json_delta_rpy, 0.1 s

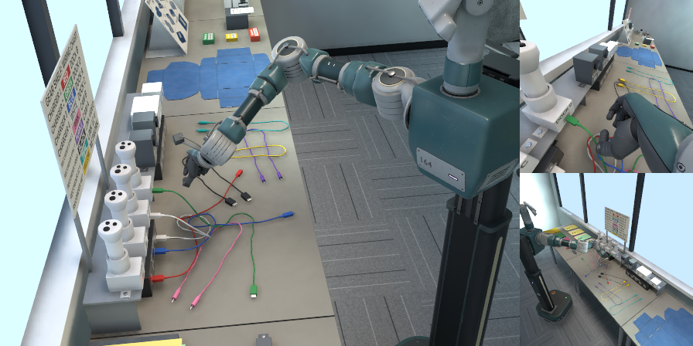R 425 -604 163, 42 -25 -87, -51 -86 0, 10, tips 18 30 106, 18 66 108, 6 43 74, -10 40 66, -21 39 59. Base. Camera 1038 721 1168, -45 -69 -57, -82 58 -5

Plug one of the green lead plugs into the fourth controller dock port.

{"arm": {"position": {"x": 1.4, "y": -1.3, "z": -1.8}, "grip": 0.09, "thumb": {"thumb_x": -0.7, "thumb_y": -2.5, "thumb_z": -0.3}, "index": {"index_x": 0.3, "index_y": -2.1, "index_z": -0.3}}}
